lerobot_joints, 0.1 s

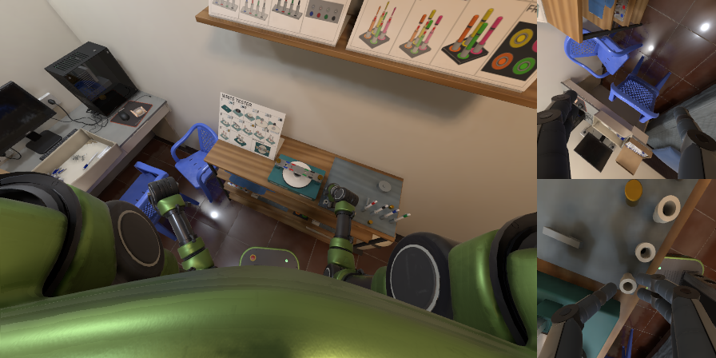R joints 15 -9 89 22 -45 145, 450 -287 50, -1 0 -100, -99 -17 1, 26, tips 0 -22 145, 12 21 146, -12 22 146. L joints 35 -17 124 -26 -106 -32, 327 461 224, 42 39 -82, -90 5 -44, 126, tips 0 75 145, 12 -74 147, -12 -74 147. Torso joints 825. Base. Camera 94 5 989, 44 4 -90, 8 -100 0
{"right_j1.pos": 14.7, "right_j2.pos": -8.8, "right_j3.pos": 88.9, "right_j4.pos": 22.1, "right_j5.pos": -45.3, "right_j6.pos": 144.7, "right_grip.pos": 20, "right_thumb_x.pos": 0.0, "right_thumb_y.pos": -21.5, "right_thumb_z.pos": 145.0, "right_index_x.pos": 11.5, "right_index_y.pos": 20.9, "right_index_z.pos": 146.2, "right_middle_x.pos": -11.5, "right_middle_y.pos": 21.5, "right_middle_z.pos": 145.9, "left_j1.pos": 34.9, "left_j2.pos": -17.5, "left_j3.pos": 123.9, "left_j4.pos": -25.6, "left_j5.pos": -106.0, "left_j6.pos": -32.0, "left_grip.pos": 100, "left_thumb_x.pos": 0.0, "left_thumb_y.pos": 75.2, "left_thumb_z.pos": 145.4, "left_index_x.pos": 11.5, "left_index_y.pos": -74.0, "left_index_z.pos": 146.6, "left_middle_x.pos": -11.5, "left_middle_y.pos": -74.0, "left_middle_z.pos": 146.6, "t1.pos": 824.7, "forward.pos": 0.0, "left.pos": 0.0, "turn_left.pos": 0.0}

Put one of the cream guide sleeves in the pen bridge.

{"right_j1.pos": 14.3, "right_j2.pos": -8.7, "right_j3.pos": 87.7, "right_j4.pos": 21.4, "right_j5.pos": -43.8, "right_j6.pos": 145.3, "right_grip.pos": 15, "right_thumb_x.pos": 0.0, "right_thumb_y.pos": -18.3, "right_thumb_z.pos": 145.5, "right_index_x.pos": 11.5, "right_index_y.pos": 17.2, "right_index_z.pos": 146.4, "right_middle_x.pos": -11.5, "right_middle_y.pos": 18.3, "right_middle_z.pos": 146.5, "left_j1.pos": 35.0, "left_j2.pos": -17.5, "left_j3.pos": 123.9, "left_j4.pos": -25.6, "left_j5.pos": -106.0, "left_j6.pos": -32.0, "left_grip.pos": 100, "left_thumb_x.pos": 0.0, "left_thumb_y.pos": 75.2, "left_thumb_z.pos": 145.4, "left_index_x.pos": 11.5, "left_index_y.pos": -74.1, "left_index_z.pos": 146.5, "left_middle_x.pos": -11.5, "left_middle_y.pos": -74.1, "left_middle_z.pos": 146.5, "t1.pos": 824.7, "forward.pos": 0.1, "left.pos": 0.1, "turn_left.pos": 0.0}
